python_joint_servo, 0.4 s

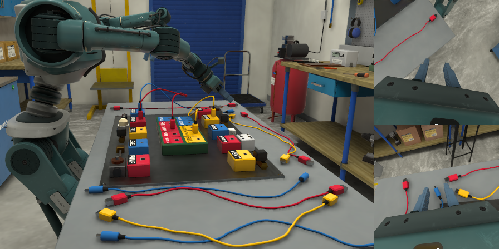R joints 86 -5 -107 64 -136 60 85, 627 96 67, 73 8 -68, 9 -100 -2, 36. L joints 111 81 -101 100 -62 112 -116, 329 400 201, -34 -26 -90, -62 78 1, 36. Torso joints 403. Base. Camera 274 -1201 336, 14 95 -27, 99 -14 0
right.servo_j([1.503, -0.087, -1.859, 1.122, -2.367, 1.041, 1.489])
right.gripper.move(0.036)
left.servo_j([1.934, 1.417, -1.756, 1.748, -1.084, 1.961, -2.022])
left.gripper.move(0.036)
torso.move(0.403)
base.move(0.000, 0.000, 0.000)

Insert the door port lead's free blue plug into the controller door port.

right.servo_j([1.462, -0.136, -1.887, 1.072, -2.448, 1.090, 1.607])
left.servo_j([1.934, 1.416, -1.755, 1.748, -1.084, 1.961, -2.021])
